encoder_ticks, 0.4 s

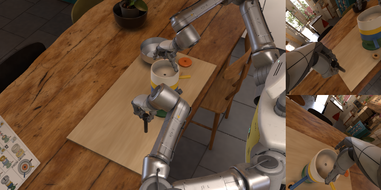R joints 131 78 -114 117 -95 78 -91, 539 -279 319, -1 -4 -100, 87 -50 1, 75, tips 9 -11 133, 17 113 134, 6 48 83, -11 44 76. L joints 86 54 -59 131 72 -82 67, 550 32 304, 0 0 -100, -87 50 0, 20, tips 15 -30 134, 26 -67 136, 7 -66 135, -11 -47 60. Torso joints 643. Base. Camera 314 924 1396, 18 -67 -72, -97 -25 -1
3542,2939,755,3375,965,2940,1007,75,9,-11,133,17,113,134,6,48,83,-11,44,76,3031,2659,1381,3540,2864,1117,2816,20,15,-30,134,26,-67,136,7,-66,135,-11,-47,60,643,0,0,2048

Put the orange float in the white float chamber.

3543,2951,754,3378,962,2940,999,67,10,-5,134,16,105,135,7,47,81,-11,43,72,3031,2658,1381,3540,2864,1116,2816,5,9,-51,127,24,-56,132,6,-56,131,-11,-46,60,643,0,0,2048
